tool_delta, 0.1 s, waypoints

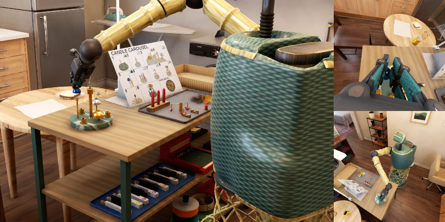R -381 510 1816, -40 71 58, 82 0 57, 13. Base. Camera 708, 1 33 94, 100 -2 0

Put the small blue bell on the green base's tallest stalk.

R501500503500500500487 B500500500
